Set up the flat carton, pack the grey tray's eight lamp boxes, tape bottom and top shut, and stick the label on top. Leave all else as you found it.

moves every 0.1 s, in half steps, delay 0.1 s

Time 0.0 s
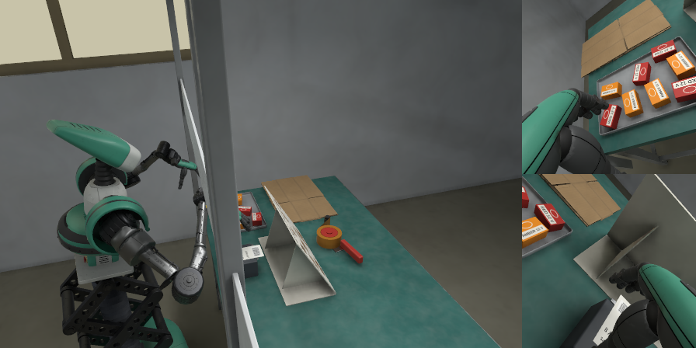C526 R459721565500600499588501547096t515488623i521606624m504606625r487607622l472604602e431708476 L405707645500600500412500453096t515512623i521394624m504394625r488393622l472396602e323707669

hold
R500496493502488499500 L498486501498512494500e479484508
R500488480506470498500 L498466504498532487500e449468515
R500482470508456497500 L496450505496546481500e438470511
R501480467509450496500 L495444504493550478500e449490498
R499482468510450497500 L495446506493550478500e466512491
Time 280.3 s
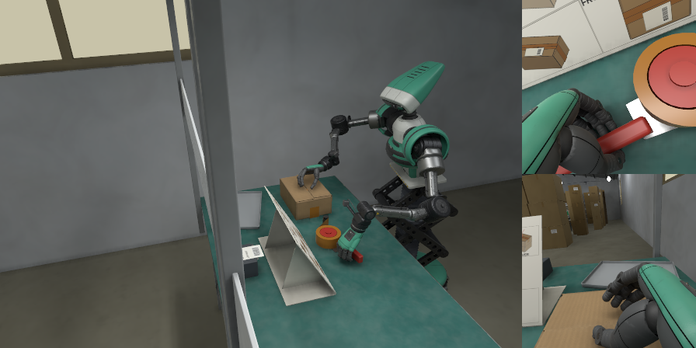C526 R545726664470563428406467510033t515523624i521571625m504571625r488572622l471572609e604689776 L577752567523593530584465542024t515475624i521436625m505437624r487436621l473434609e667716583

Li500504500m499503501r500504500l500505500
Li500504500m499498501r500505500l500504500
Rt497496500l497499500 Li500504500r500499500l500505500
Li500508499m500509497r500507499l500493500
Lt500499500i500514495m501513493r501514494l500491500
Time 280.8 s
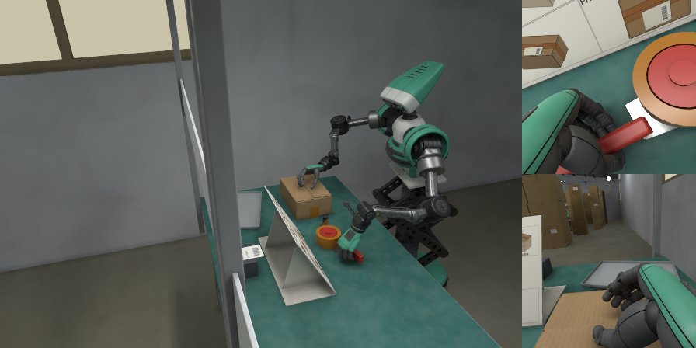C526 R545726664470563428406467510033t515523624i521571625m504571625r488572622l471573609e604689776 L577752567524593530584465542022t515477624i521440625m504440624r487441622l473440609e667716583

Ll500491500
Rl497500500 Lt500494499i500508496m501508495r501508495l500495500
Lt500493499i500503498r501505497
Rt497496501 Lm500506496r501505496
Rl498500500 Li500503499m500507495r501507496
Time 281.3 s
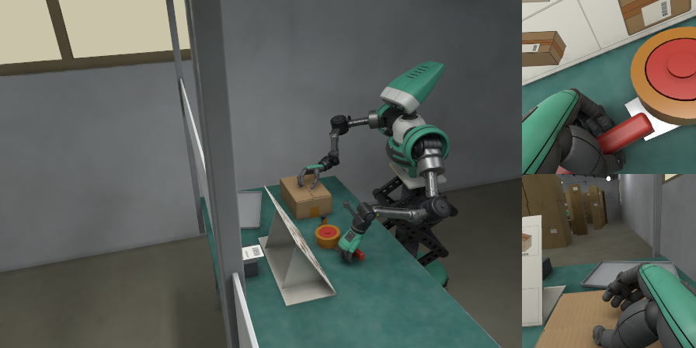C526 R545726664470563428406467510033t515523624i521571625m504571625r488572622l471573609e604689776 L578753567524592530583464542010t515476624i521450622m505452618r488454616l472430609e667716583

Lt499498500m500506495r501507496
hold
hold
Rt497495500 Lt513517500i500499500m500499500r500499501
Lt512529500m500499501
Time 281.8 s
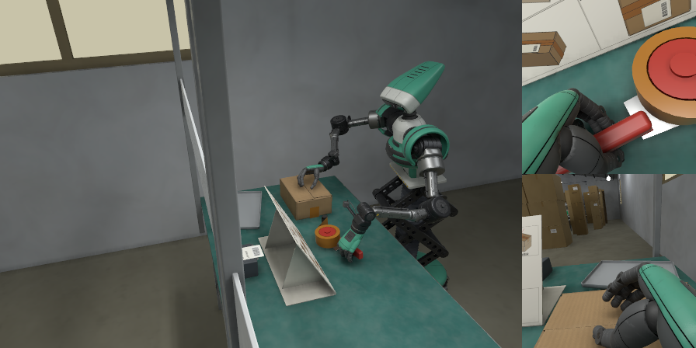C526 R545726664471563428406467510033t515523625i521571625m504571625r488572622l471573609e604689776 L578753567524592530583464542005t515475624i521453621m505458614r490461611l472430609e667716583

Lt512527499
Rt498495500l497501501 Lt511517498
Lt509502499
Lt505496500
hold
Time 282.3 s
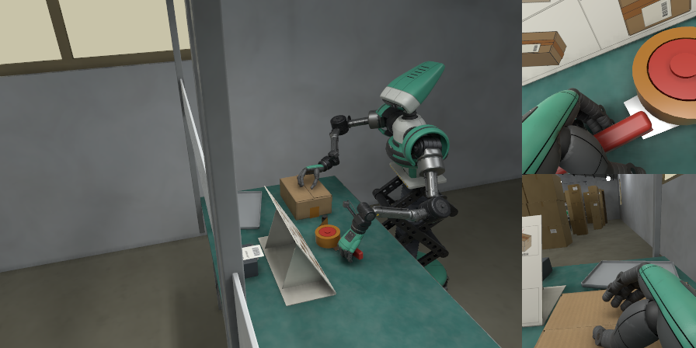C526 R545726664470563428406467510034t515522624i521571625m504571625r488572622l471573610e604689776 L578753567524592530583464542034t534503623i521451621m505457615r490460613l472430609e667716583

hold
hold
Li499507495m500504495r500502496
Li499510494m500507492r500501497
Rl497501499 Li499513492m501509491r500501497
Li499512491m502509490r500501496
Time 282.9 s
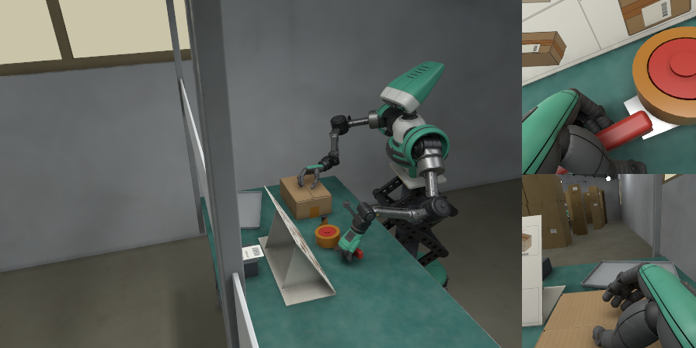C526 R545726664470563428406467510034t515522624i521571625m504571625r488572622l472573610e604689776 L578753567524592530583464542025t534499624i521458617m505461610r490461610l472430609e667716583

Li499510492m502506492r500502496
Lm501501495r500502496
Rt499496501 Li500504497m499496499r500502495
Lm498493501
Rl497500501 Lm498493503
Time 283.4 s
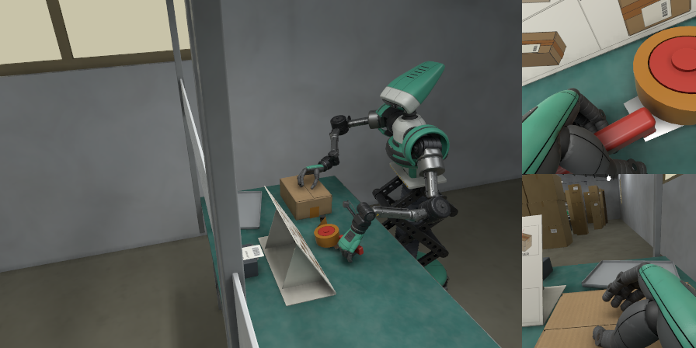C526 R545726664471563428406467510034t515522624i521571625m504571625r488572622l471574609e604689776 L578753567524592530583464542017t534498624i520469609m506465602r490464603l472430609e667716583

Lm499496504
Lm500500503
Lt499500500m501502501
Rl497500500 Lt500484501
Lt502477501
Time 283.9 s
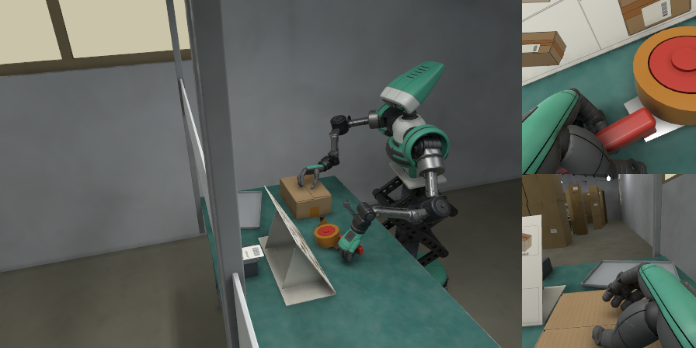C526 R545726664471563428406467510034t515522625i521571625m504571625r488572622l472573610e604689776 L578753567524592530583464542018t534498624i520469608m505461606r490464601l472430609e667716583

Lt502469498m500501500
Rt499497500 Lt502463490
Lt500464488
Lt496466484
Lt496469481
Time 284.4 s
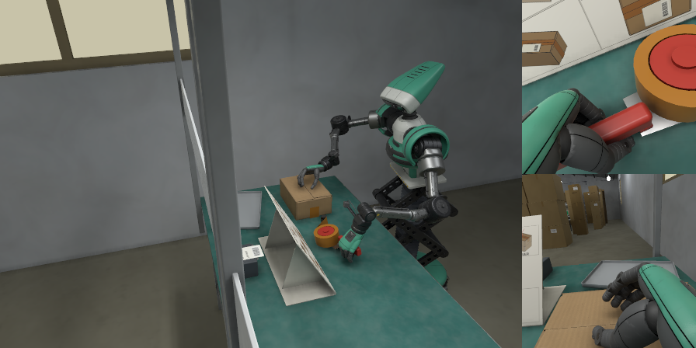C526 R545726664471563428406467510034t515522625i521571625m504571625r488572622l471574609e604689776 L578753567524592530584464542000t536460619i520465612m505462605r490464601l472430609e667716583

Rt498497500 Lt497470479
Lt498473477
Lt498476477
hold
hold
